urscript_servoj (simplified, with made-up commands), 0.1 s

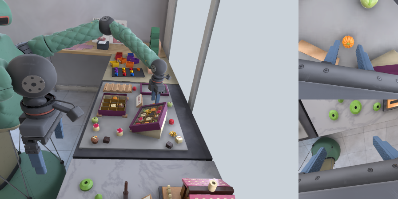R joints 10 110 5 116 114 -94 26, 545 -564 1052, 0 0 -100, 0 -100 0, 110. L joints 113 18 -119 80 -65 73 74, 887 7 876, 1 0 -100, 36 -93 0, 39. Torso joints 477. Base. Camera 745 -923 1428, 10 86 -50, 99 -6 9
right: servoj([0.1708, 1.9143, 0.0826, 2.0332, 1.9856, -1.6383, 0.4622])
right: rq_move(0)
left: servoj([1.9698, 0.3128, -2.0772, 1.4036, -1.1267, 1.2810, 1.2966])
left: rq_move(164)
set_torso([0.477])
set_base([0.000, 0.000, 0.0000])

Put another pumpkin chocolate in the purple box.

right: servoj([0.1698, 1.9147, 0.0831, 2.0330, 1.9858, -1.6379, 0.4622])
left: servoj([1.9556, 0.3146, -2.0798, 1.4056, -1.1299, 1.2681, 1.3053])
set_base([0.000, 0.000, -0.0001])
